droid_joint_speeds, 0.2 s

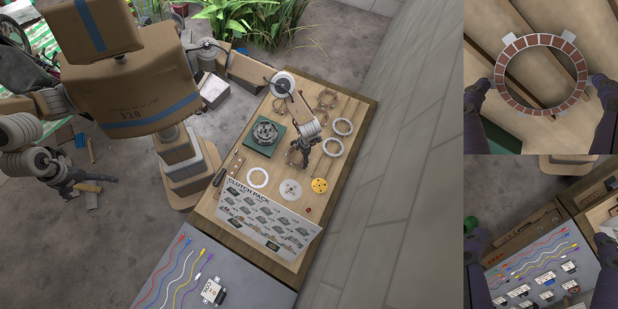R joints 144 27 -112 105 -84 46 72, 340 -227 1274, 0 0 -100, 0 100 0, 126, tips 0 -74 146, 0 74 147. L joints 78 53 -126 47 -49 23 -85, 370 589 872, 0 0 -100, 100 -1 0, 123, tips 0 70 146, 0 -70 147. Torso joints 628. Base. Camera 678 147 1961, -37 11 -92, 36 93 -4

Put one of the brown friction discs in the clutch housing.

[0.00, 0.00, 0.00, 0.01, 0.00, 0.00, 0.00, 0.00, 0.000, 0.000, 0.000, 0.000, 0.000, 0.000, 0.22, 0.15, 0.02, 0.29, -0.17, -0.15, -0.01, 0.14, 0.000, 0.000, 0.000, 0.000, 0.000, 0.000, 0.000, 0.000, 0.000, 0.00]
